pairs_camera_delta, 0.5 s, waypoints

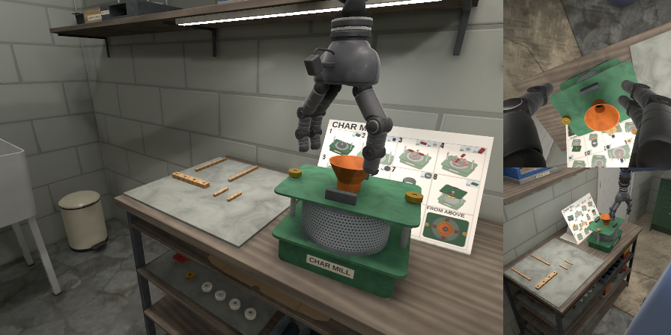R 151 -31 494, 0 94 35, -50 -31 81, 119, tips 0 -72 177, 15 70 179, -15 70 178. Base. Camera 433, 1 -94 -35

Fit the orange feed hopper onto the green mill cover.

done
